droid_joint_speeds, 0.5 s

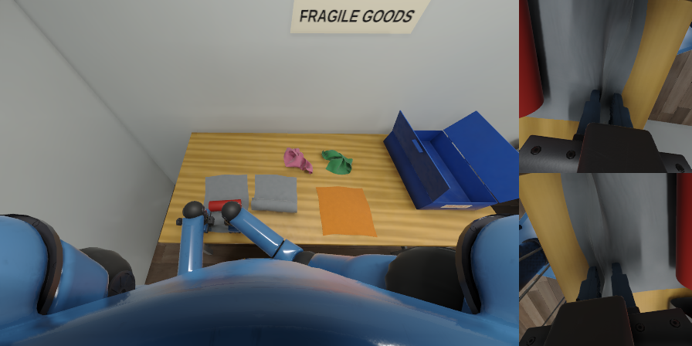R joints -53 8 84 0 -92 -37, 323 105 13, 0 0 -100, 100 -1 0, 19. L joints 7 -17 109 0 -92 -99, 324 248 13, 0 0 -100, -100 2 0, 17. Torso joints 755. Base. Head 0 58. Camera 97 -1 867, 53 0 -85, 0 -100 0

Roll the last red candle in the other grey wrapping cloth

[0.00, 0.00, 0.00, 0.00, 0.00, 0.00, 0.80, 0.01, -0.01, 0.01, 0.00, 0.00, -0.01, 0.82, 0.000, 0.000, 0.000, 0.000, 0.00, 0.00]
